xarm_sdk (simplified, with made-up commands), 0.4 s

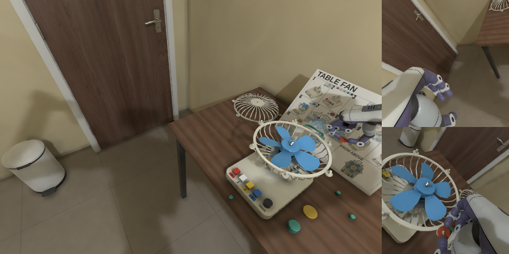R 591 -367 214, 0 0 -100, 53 85 0, 11, tips 17 26 107, 18 59 108, 6 44 65, -10 43 57, -21 41 52. L 280 450 426, 0 -1 -100, -100 0 0, 26, tips 15 -26 124, 24 -67 126, 6 -67 125, -10 -40 66, -22 -39 59. Base. Head 10 44. Camera 131 14 637, 71 13 -69, 17 -98 0
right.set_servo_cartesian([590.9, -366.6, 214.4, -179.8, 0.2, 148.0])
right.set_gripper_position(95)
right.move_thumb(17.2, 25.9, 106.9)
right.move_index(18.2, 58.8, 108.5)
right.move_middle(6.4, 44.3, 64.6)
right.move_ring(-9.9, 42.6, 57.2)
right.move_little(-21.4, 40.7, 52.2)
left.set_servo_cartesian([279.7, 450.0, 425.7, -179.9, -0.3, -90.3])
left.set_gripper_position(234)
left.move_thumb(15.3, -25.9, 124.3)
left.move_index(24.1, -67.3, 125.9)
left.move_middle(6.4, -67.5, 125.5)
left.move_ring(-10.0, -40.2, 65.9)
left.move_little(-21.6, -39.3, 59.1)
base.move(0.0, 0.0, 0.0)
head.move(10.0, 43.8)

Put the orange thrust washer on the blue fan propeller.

right.set_servo_cartesian([589.0, -260.4, 212.0, -180.0, 0.0, 148.1])
right.set_gripper_position(0)
right.move_thumb(16.8, 28.1, 105.0)
right.move_index(19.4, 53.4, 105.8)
right.move_middle(6.4, 44.6, 65.3)
right.move_ring(-10.0, 42.9, 57.1)
right.move_little(-21.1, 40.7, 52.2)
left.set_servo_cartesian([280.0, 449.9, 425.6, -179.9, -0.3, -90.3])
left.set_gripper_position(239)
left.move_thumb(15.3, -26.0, 124.3)
left.move_middle(6.3, -67.9, 125.4)
left.move_ring(-10.0, -40.2, 65.8)
left.move_little(-21.4, -39.3, 59.2)
